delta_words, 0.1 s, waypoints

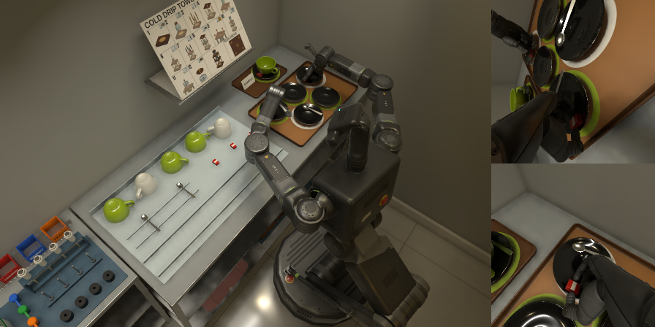R 315 1260 1439, -52 84 -17, 44 43 79, 13, tips 17 27 107, 17 67 108, 7 43 74, -10 40 66, -21 40 59. L 103 1259 1190, -52 86 4, -60 -33 -73, 13, tips 17 -27 107, 17 -67 108, 7 -43 74, -10 -41 65, -21 -39 59. Base. Camera 1284, 0 81 58, 100 0 0

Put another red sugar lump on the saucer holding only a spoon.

R up 2 tipaway 1 tipright 1 open 1t500500500i500500501m500500500r500500501l500499501 L near 1 ccw 1 open 1t500500500m500500500r500501501l500500500 B500500500
